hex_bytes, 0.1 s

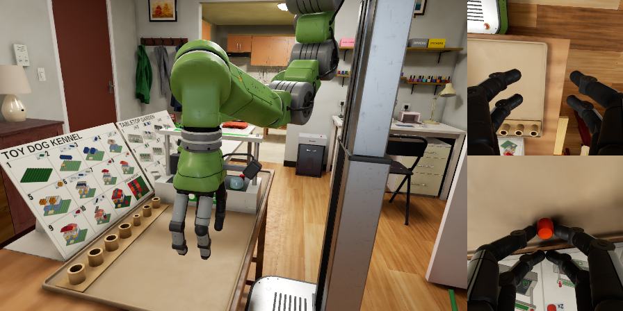R -215 424 1159, -23 97 10, -37 0 -93, 20, tips 18 -18 147, 18 19 147, -18 8 147, -18 -8 147. L -44 255 390, 0 100 0, -20 0 -98, 60, tips 18 38 146, 18 -38 146, -18 -38 146, -18 38 146. Base. Camera 453, 1 29 96, 100 -3 0

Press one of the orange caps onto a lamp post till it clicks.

800800800800800800FFF80088C7C18007447A080076479480089C795800800800800800800854800800800800800800800800800800800800800800800
